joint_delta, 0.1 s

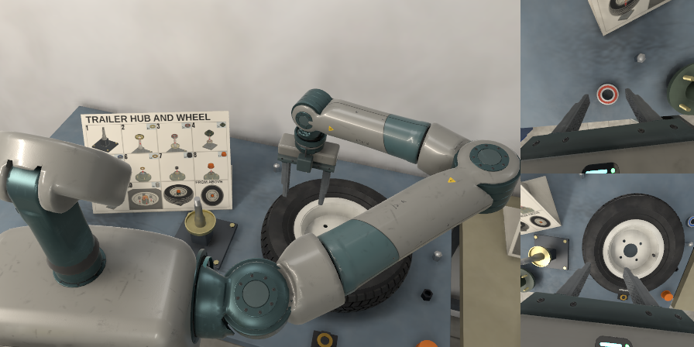R joints 111 62 -108 126 -82 85 -105, 477 -321 248, 0 0 -100, -22 -98 0, 78. L joints 88 64 -115 130 -108 71 -121, 429 331 57, 0 0 -100, -17 -99 0, 86. Torso joints 743. Base. Camera -266 -266 1086, 69 5 -72, 8 -100 1

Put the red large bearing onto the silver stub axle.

L493500497501491496504500 B500500500
